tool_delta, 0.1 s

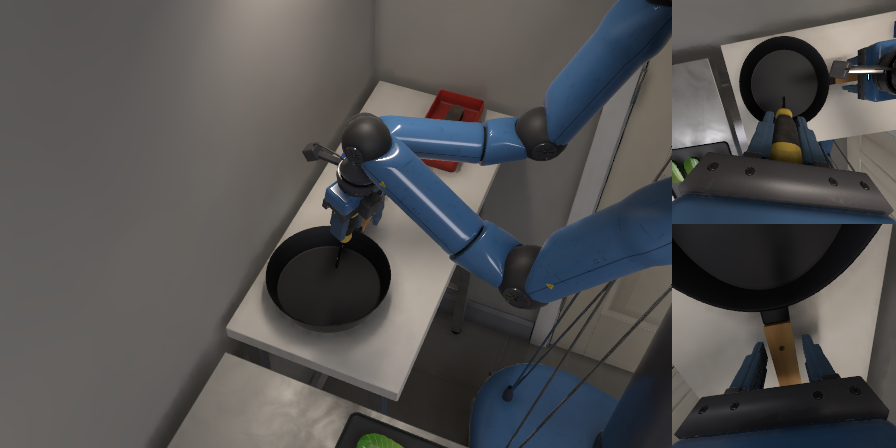R 33 1238 1069, 0 100 1, -91 0 41, 50. L -2 1057 884, -14 99 9, 70 3 72, 30. Camera 1279, -1 77 64, 100 2 0

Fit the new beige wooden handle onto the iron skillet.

R499500497500500500500 L500501500500500500490
